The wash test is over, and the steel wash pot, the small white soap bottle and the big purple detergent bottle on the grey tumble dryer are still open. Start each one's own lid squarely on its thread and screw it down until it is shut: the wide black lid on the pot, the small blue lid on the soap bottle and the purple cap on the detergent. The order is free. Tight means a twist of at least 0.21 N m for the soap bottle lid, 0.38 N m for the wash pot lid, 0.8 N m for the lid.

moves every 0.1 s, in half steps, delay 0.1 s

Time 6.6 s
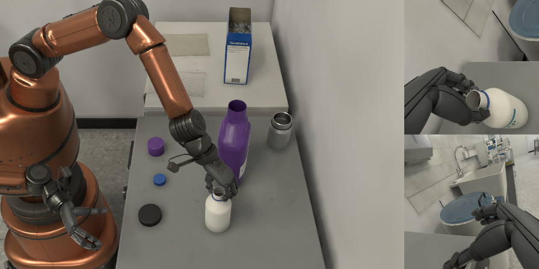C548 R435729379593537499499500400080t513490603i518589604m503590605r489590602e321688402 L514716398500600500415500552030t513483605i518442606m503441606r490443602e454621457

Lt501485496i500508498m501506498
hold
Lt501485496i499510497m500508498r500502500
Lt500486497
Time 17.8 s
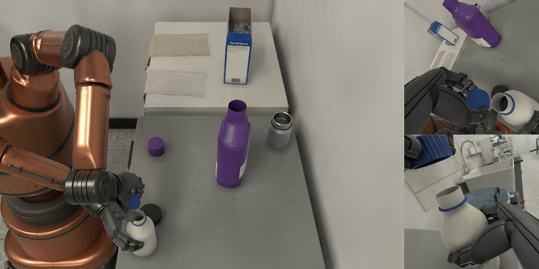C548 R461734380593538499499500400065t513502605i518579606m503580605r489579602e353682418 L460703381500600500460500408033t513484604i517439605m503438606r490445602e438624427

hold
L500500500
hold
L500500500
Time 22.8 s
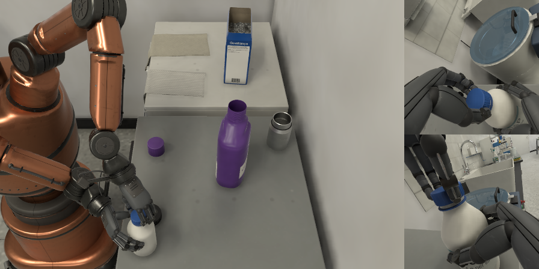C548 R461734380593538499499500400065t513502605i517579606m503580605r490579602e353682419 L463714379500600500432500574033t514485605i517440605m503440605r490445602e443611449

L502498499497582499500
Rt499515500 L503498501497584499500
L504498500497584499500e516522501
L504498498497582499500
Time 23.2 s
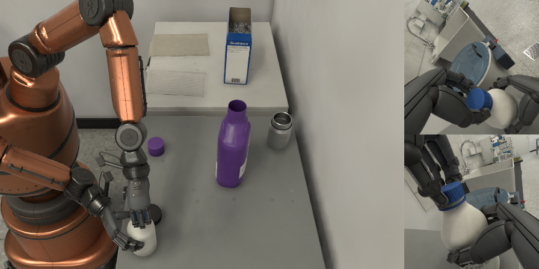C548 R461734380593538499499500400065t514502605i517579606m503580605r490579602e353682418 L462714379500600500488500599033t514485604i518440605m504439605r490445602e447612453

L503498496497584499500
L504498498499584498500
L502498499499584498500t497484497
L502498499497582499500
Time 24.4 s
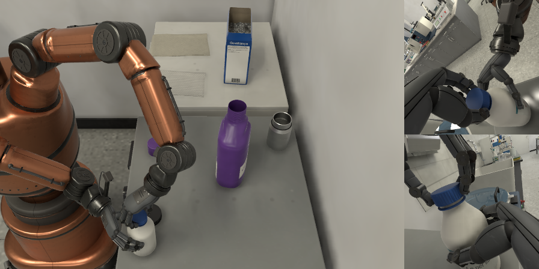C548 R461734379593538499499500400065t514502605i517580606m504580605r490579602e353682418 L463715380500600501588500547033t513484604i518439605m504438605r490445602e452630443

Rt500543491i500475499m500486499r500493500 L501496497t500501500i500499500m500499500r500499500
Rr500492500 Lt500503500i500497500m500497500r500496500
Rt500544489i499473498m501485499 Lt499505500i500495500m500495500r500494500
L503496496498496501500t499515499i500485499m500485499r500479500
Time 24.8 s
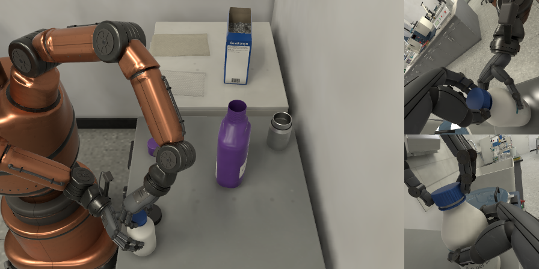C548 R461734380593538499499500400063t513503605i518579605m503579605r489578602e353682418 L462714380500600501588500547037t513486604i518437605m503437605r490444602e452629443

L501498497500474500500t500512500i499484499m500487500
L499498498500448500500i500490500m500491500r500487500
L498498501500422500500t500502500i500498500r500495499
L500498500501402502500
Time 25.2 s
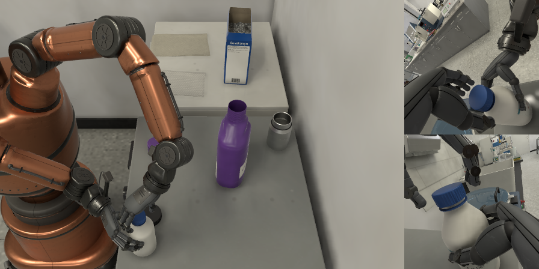C548 R461734380593538499499500400063t512503604i518578605m504579605r489578602e353682418 L463714379500600500577500563063t513498604i518421605m503423605r490425603e452626446

L500498500501396502500
L500500500502394499500
L500500500502394499500
L500500500502394499500
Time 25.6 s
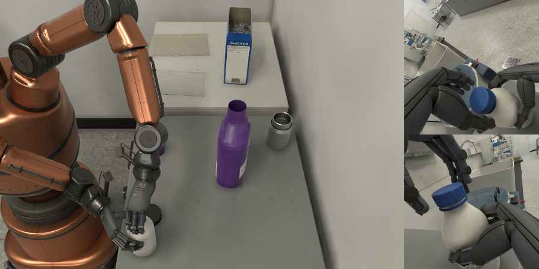C548 R461734380593538499499500400063t512503604i518578605m504579605r489578602e353682418 L463714379499600500512500599063t513498604i518423605m503423605r490423602e448614452

L501500502502392499500e484486486
Rt503543490r501492501 L501500502502396499500
L501500502502414499500
L500500500502436499500
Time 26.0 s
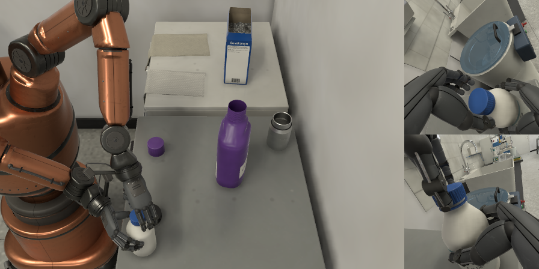C548 R461734380593538499499500400063t512503604i518578605m504579605r489578602e353682418 L463714379499600500437500578063t512498604i518423605m503423605r490423602e444611450

L499500498502464499500
hold
hold
L500498500499500498500
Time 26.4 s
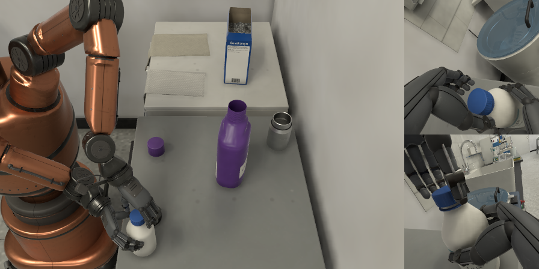C548 R461734380593538499499500400063t512503604i518578605m504579605r490579602e353682418 L463714379499600500417499555063t512498604i518423605m503423605r490423602e442611446

L500498500
hold
hold
hold
L491498500t500495501i500503501m500501500r500504500
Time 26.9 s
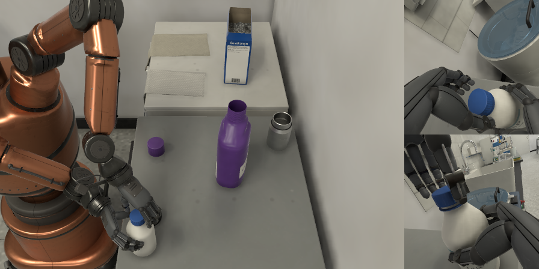C548 R461734380593538499499500400063t512503604i518578605m504579605r490579602e353682418 L463714379500600500416500555063t512498604i518423605m503423605r490423602e442611446

L482498500t501486500i500508501m500504500r500506500
Lt500495500i500505500m500505500
Lt500497500m500505500r500505500
Lt499497500i500502500m500505500r500505500
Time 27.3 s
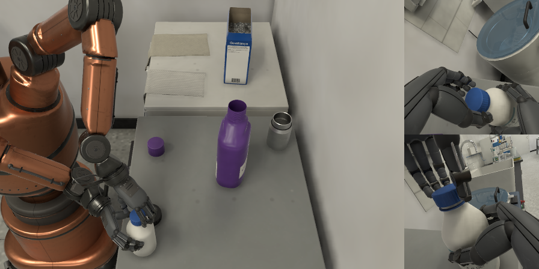C548 R461734380593538499499500400063t512503604i518578605m504579605r490579602e353682418 L461714379500600500417500555049t513489605i518429606m503426605r490428602e441611445

Li500505500m500505500r500505500
Rt504544490m499485499r500493500 Lt500497500m500505500r500505500
Lt500497500i500504500m500505500r500505500
Lt500496500i500505500m500505500r500505500
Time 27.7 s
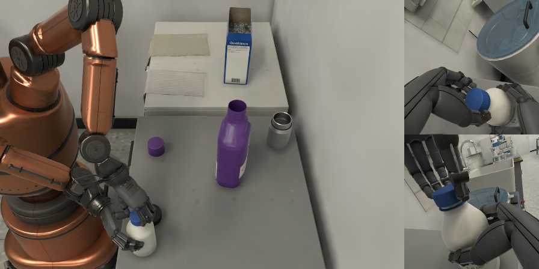C548 R461734380593538499499500400063t512503604i518578605m504579605r490579602e353682418 L461714379500600500417500555042t512487605i518433606m503432605r490434602e441611445

L498500501i500505500m500500499r500505500
Lt500496500i500506500r500505500
Lt500495500i500500499m500499500r500505500
Lr500505500
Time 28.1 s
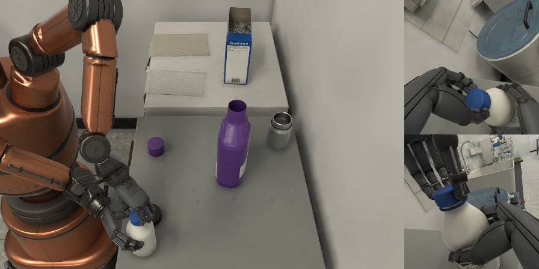C548 R461734380593538499499500400063t512503604i518578605m503579605r489578602e353682418 L461714379500600500417500555037t512484605i518436606m503433605r490440602e441611445

Lt500495499i500505499m500501500r499500500
Lt501484496i499514498m500505499r500501500
Lt502477492i499518496m500508498
Lr501503499
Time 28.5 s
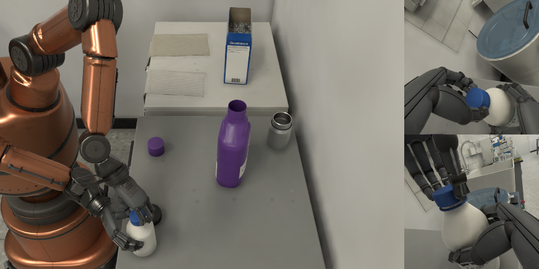C548 R461734380593538499499500400063t512503604i517578605m503579605r489578602e353682418 L461714379500600500417500555034t513481605i518436605m503433605r489441602e441611445

Lt502477492i499518496m500508498r501505499
Lt502477492
Lt501476492i499518496
L498498501500504500500t502472489i499520494m501509498
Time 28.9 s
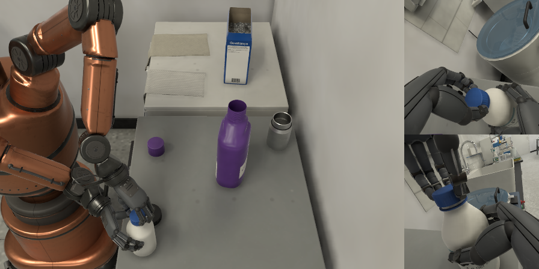C548 R461734380593538499499499400063t513503604i517578605m503579605r489578602e353682418 L461714379500600500417500555032t513479604i518437605m503434605r489442602e441611445

L499498503500524500500t502469488i499522494m501510498
L499498503500546500500e510494527
L499498503500564500500
L500498504498574501500t501469487
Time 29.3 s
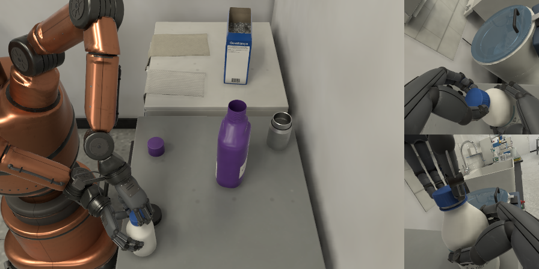C548 R461734380593538499499500400063t513503604i517578605m503579605r489578602e353682418 L460714379500600500427500569031t514479604i518438605m504434605r489442602e442610448

L500498504498566501500
L499498503500552500500
L501498502500542500500
L501498502500538500500
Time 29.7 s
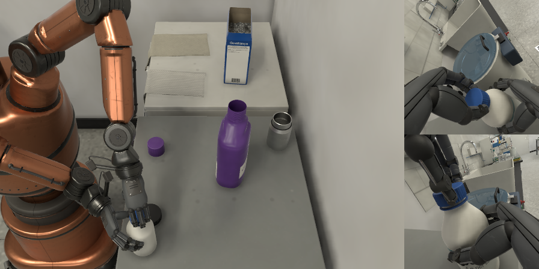C548 R461734380593538498499500400063t514503604i517578605m503579605r489578602e353682418 L460714380500600500467500594031t515479604i518438606m503435605r490443602e445611453

L501498502499538498500t498470488r500501499
L501498502497538499500
L499498503498536501500t495470488i500523493
Rt501543490m501485499r501493500 L499498503500532500500r501502499
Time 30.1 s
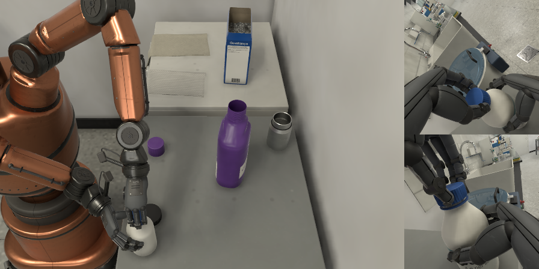C548 R461734380593538498498500400063t514503604i517578605m503579605r489578602e353682418 L461714380500600500494500600030t518479604i517437606m503435605r489444602e447613455

L500498500500520500500t493470488r501503499
L500498500500508500500
hold
Lt492470487r500501500
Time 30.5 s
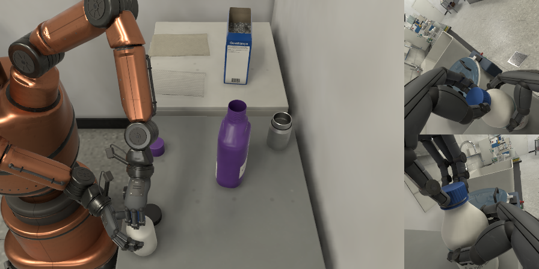C548 R461734380593538498498500400063t514503604i517578605m503579605r489578602e353682418 L461714380500600500508500600031t517479604i518437606m503435605r490445601e448614455

hold
Rt500544490
L497498499
hold
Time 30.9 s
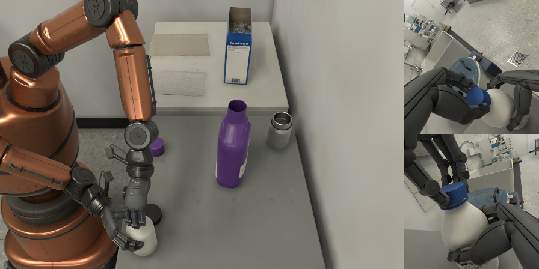C548 R461734380593538498498500400063t514503604i517578605m503579605r489578602e353682419 L461714380500600500508500600031t517479604i518437606m503435605r490444601e448614455

Lt491470487r501500500
L499496498
Rt499544489m501485499
Lt491470487r500502499
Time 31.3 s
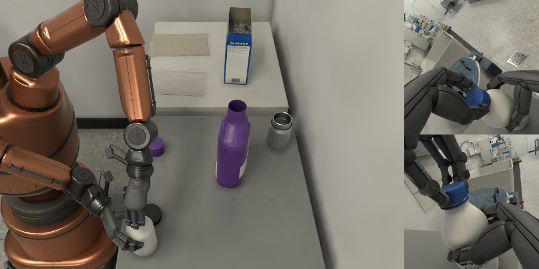C548 R461734379593538498498500400063t514503604i517578605m503579605r489578602e353682418 L461714380500600500508500600031t515479604i518437606m503435605r490443602e448614455

Rt498523498i500486501m501492500r500496500
Rt501500500i500499500m499500500r500499500
Rt500498500i500502500m500502500r500502500
R499498503t500496500i500504500m500504500r500504500 Li499522493r501504499
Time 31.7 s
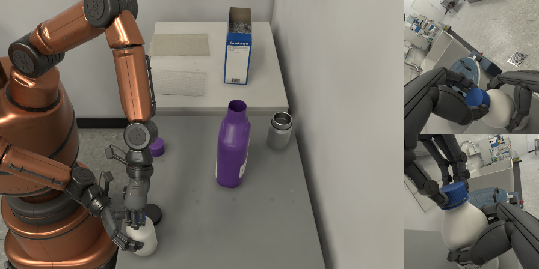C548 R461734379593538498498500400064t515502604i517579605m503580605r489578602e353682419 L461714380500600500508500600031t514479604i518437606m503435605r489443602e448614455

Rt498490499i500506500m500510500r500511500
Rt498487498i500507499m500509500r500509500 Lt504472491i498513496m501508498
Rt499491498i500507498m500506500 L498498501t509479495i499507498m500506498r501508498
Rt499496499i500503499r500503500 Lt512479495
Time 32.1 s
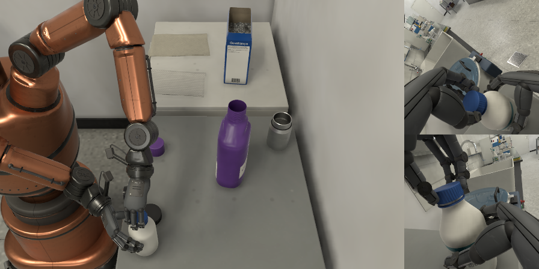C548 R461734380593538499499500400080t514493604i517586605m503588605r489587602e353682418 L460714380500600500509500600029t499480602i519443605m505434605r489438603e448614455

Lt511477494
Rt499500500 Lt508477494i498509498r501506498
hold
Li498512497
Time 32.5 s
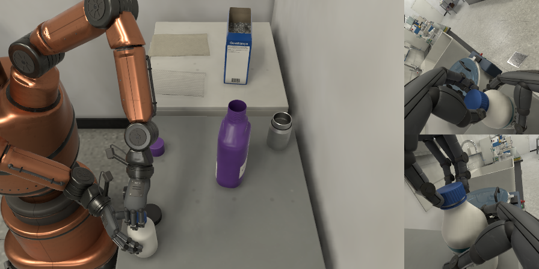C548 R461734380593538499499500400080t513489603i517590604m503590605r489590602e353681418 L461714380500600500509500600031t508481604i519440605m504434605r490441602e448614455

hold
hold
Lt504477493
hold
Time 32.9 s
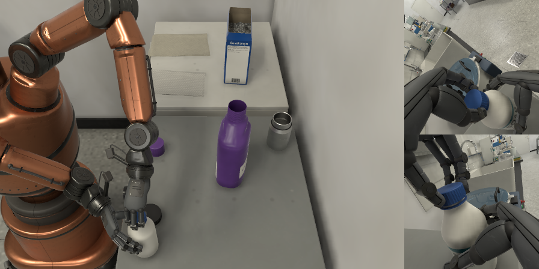C548 R461734380593538499499500400080t512489603i517589604m503590605r489590602e353681418 L461714380500600500509500600032t509481604i518440605m504434605r490441602e448614455

hold
hold
R500498500 Lt504477493r500504499
hold
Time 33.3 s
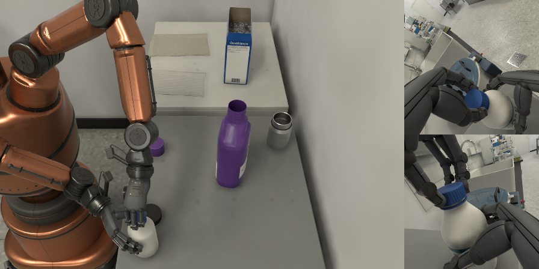C548 R461734380593538499499500400080t512489603i517589604m503590605r489590602e353681418 L461714380500600500509500600031t510481604i518440605m504435605r490441601e448614455

hold
R498498501
R492496502 Lt504475492i499514496m499506499
R480494501
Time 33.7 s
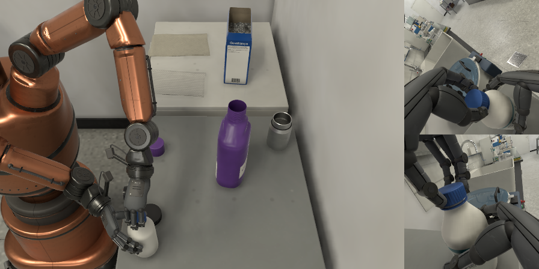C548 R461734380593538499499500400080t512489603i517589604m503590605r489590602e353681418 L461714380500600500509500600031t511481604i518440605m504435605r489442601e448614455

R463490499 Lt504474492i499515496
R444486500 Lt503474491
R428484502 Li499516496r501504499
R427482503 Lt502473491m501507499
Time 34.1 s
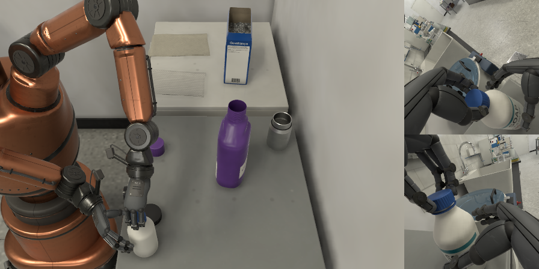C548 R454732380593538499499500400080t512489603i517589604m503590605r489590602e346677411 L461714380500600500509500600031t513480604i518439605m503435605r489442601e448614455

R437484501 Lt502473490i499517495
R455490501 Lt502472490i500518495
R476494501
R489496501 Lt502471489m500508498
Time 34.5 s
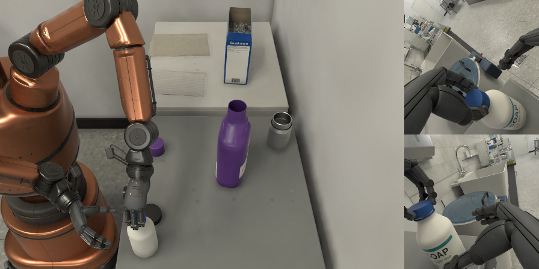C548 R440729380593538499499500400080t512489603i517589604m503590605r489590602e334672403 L460714380500600500509500600031t513480604i518439605m503435605r489442601e448614455

hold
Lt502470488i498519494
R501500502 Lr501505499
Lt502469488
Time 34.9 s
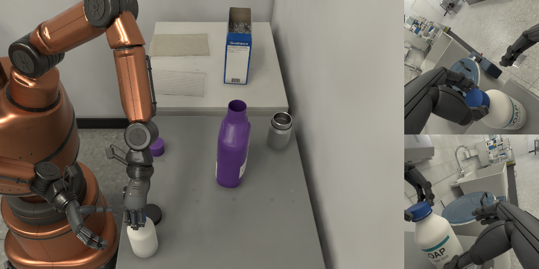C548 R439729380593538499499500400080t512489603i517589604m503590605r489590602e332672402 L460714380500600500509500600031t513480604i519439605m503435605r489442601e448614455

hold
R501500502
hold
hold
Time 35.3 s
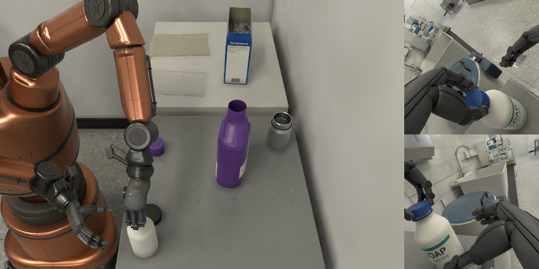C548 R439729380593538499499500400080t512489603i517589604m503590605r489590602e333672403 L460714380500600500509500600031t513480604i518439605m503435605r490442602e448614455

hold
hold
hold
L498488501
L501478502
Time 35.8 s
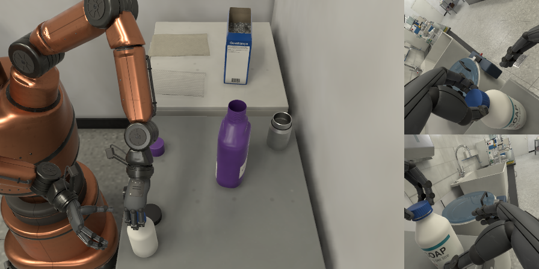C548 R439729380593538499499500400080t512489603i517589604m503590605r489590602e333672403 L461714380500600500509500600031t513480604i518439605m503435605r490442602e448614455

L506470503
L514468506
L534466513
L553466519e493488508
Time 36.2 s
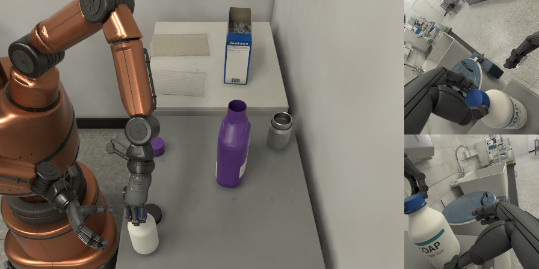C548 R439729380593538499499500400080t512489603i517589604m503590605r489590602e333672403 L462709380500600500509500600031t513480604i518439605m503435605r490442602e446611456

L567464523e498494508
L571466523e503500510
L573472527e509508509
L576480528e514516506
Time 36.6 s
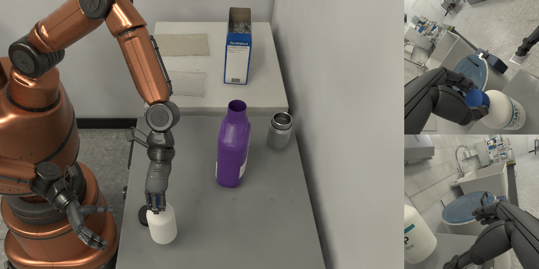C548 R439729380593538499499500400080t512489603i517589604m503590605r489590602e333672403 L475702385500600500509500600030t513480604i518439605m503435605r490442602e446610458

L577492529t501469488m501509498r501506498e522526504
L579504529e529534503
L578514527e533544498
L575522526
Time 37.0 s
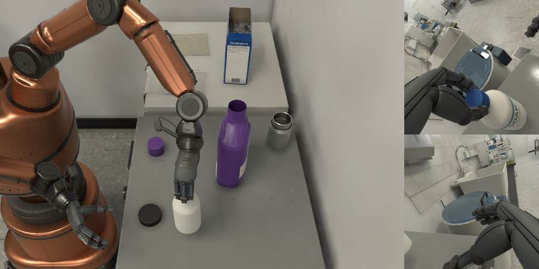C548 R439729380593538499499500400080t512489603i517589604m503590605r489590602e333672403 L492701391500600500509500600030t513480604i518439605m503435605r490442602e450615459

L570528526
L567530523
L554528521
L537524514
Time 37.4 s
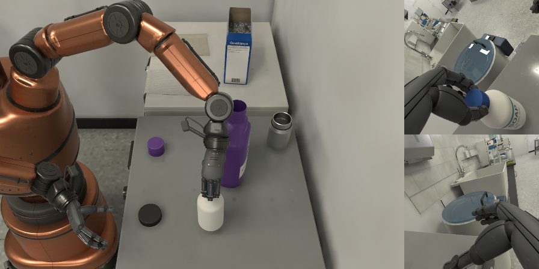C548 R439729380593538499499500400080t512489603i517589604m503590605r489590602e333672403 L508707397500600501510499600030t513480604i518439605m504435605r490442602e457627459

L520520508
L509520504
L501518502499500498500
L500516500
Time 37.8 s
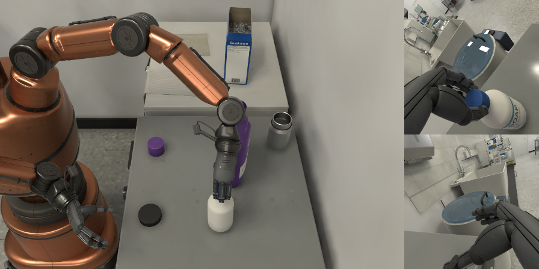C548 R439729380593538499499500400080t512489603i517589604m503590605r489590602e333672403 L513713399500600501510499600030t513480604i518439605m504435605r490442602e460634458

hold
L496506502
hold
hold
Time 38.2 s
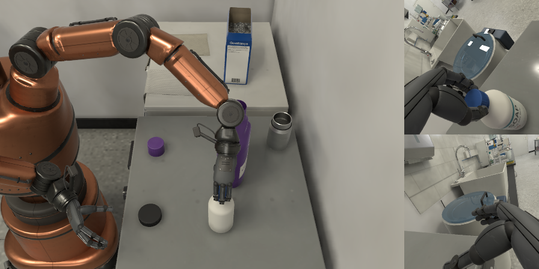C548 R439729380593537499499500400080t512489603i517589604m503590605r489590602e333672403 L513714399501600500509500600030t513480604i518440605m504435605r490442602e460635458

hold
hold
L498506501
hold
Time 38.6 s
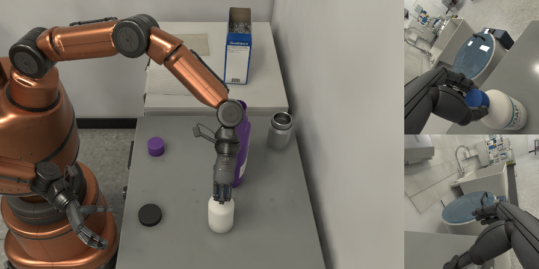C548 R439729380593537499499500400080t512489603i517589604m503590605r489590602e333672403 L513714399501600500509500600030t513480604i518440605m504435605r490442602e460635458

hold
hold
hold
hold
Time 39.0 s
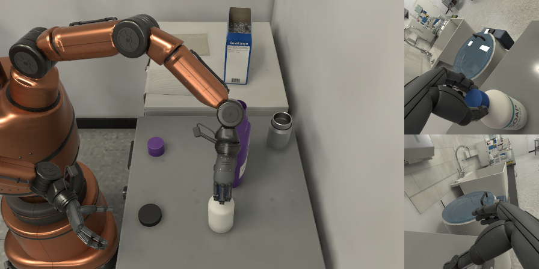C548 R439729380593537499499500400080t512489603i517589604m503590605r489590602e333672403 L514714399501600500509500600030t513480604i518440605m504435605r490442602e460635458

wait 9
Lt500469488
hold
hold
hold
hold
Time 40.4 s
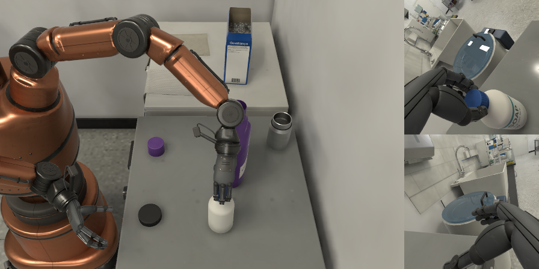C548 R439729380593537499499500400080t512489603i517589604m503590605r489590602e333672403 L514714399501600500509500600030t511480604i518440605m504435605r490442602e460635458

hold
hold
hold
hold
hold
Lt503469488
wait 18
Lt504469488
hold
hold
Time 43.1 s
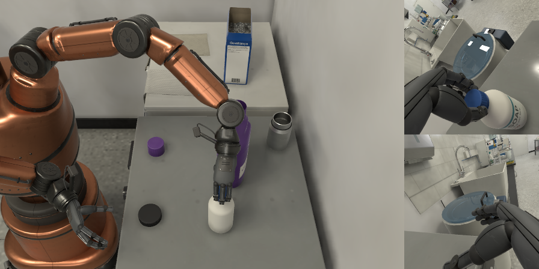C548 R439729380593537499499500400080t512489603i517589604m503590605r489590602e333672403 L514714399501600500509500600030t512480604i518440605m504435605r490442602e460635458

hold
hold
hold
hold
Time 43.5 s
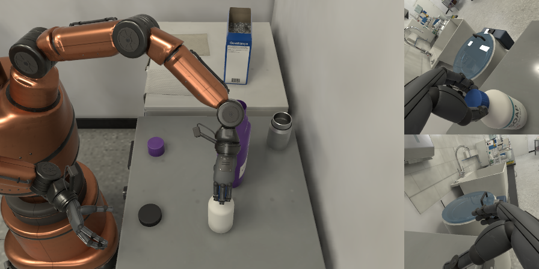C548 R439729380593537499499500400080t512489603i517589604m503590605r489590602e333672403 L514714399501600500510500600030t512480604i518440605m504435605r490442602e460635458

hold
hold
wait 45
Lt504469488i499518495m500509497
hold
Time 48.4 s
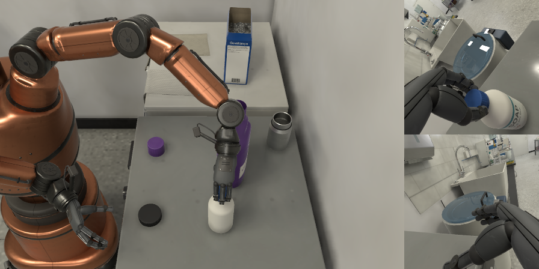C548 R439729380593537499499500400080t512489603i517589604m503590605r489590602e333672403 L514714399501600500510500600030t512480604i518440605m504435605r490442602e460635458

hold
hold
hold
hold
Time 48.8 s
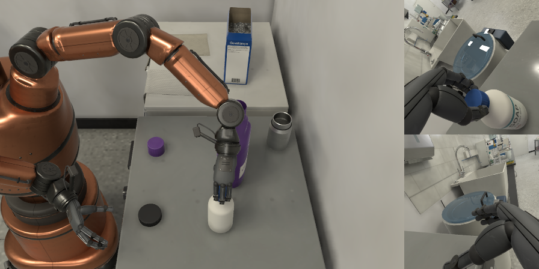C548 R439729380593537499499500400080t512489603i517589604m503590605r489590602e333672403 L514714399501600500510500600030t513480604i518440605m503436605r490443601e460635458

hold
hold
hold
hold
hold
hold
hold
Lt502469488
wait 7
Lt501469488
hold
hold
hold
hold
hold
hold
L498508501t500479494i500512498m500505499r500504499
Lt500495499i500503500m500501500r500501500
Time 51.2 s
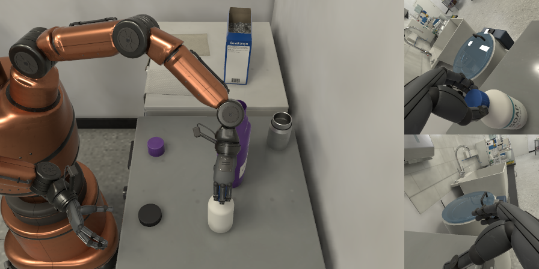C548 R439729380593537499499500400080t512489603i517589604m503590605r489590602e333672403 L514714399501600500509500600030t513480604i518440605m503435605r490443602e460635458

Lt500502500i500499500m500499500r500498500
Lt500503500i499497500m500497500r500496500
Lt500508500i500493500m500493500r501493500
Lt500519499i500482499m500483500r501484501
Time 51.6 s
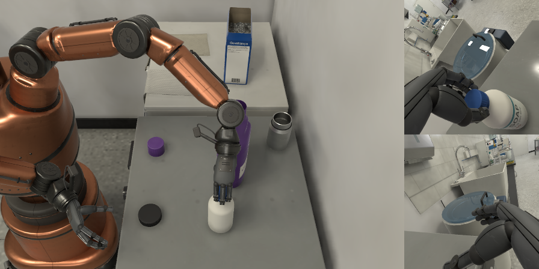C548 R439729380593537499499500400080t512489603i517589604m503590605r489590602e333672403 L514715399501600500509500600035t513483604i518438606m503434605r489441602e461635458

Lt500516499i500487499m500488500r501484500
L498498501t500510500i500492500m500495500r500486500
Lt500502500i500499500m500502500r500494499
Lr499499500
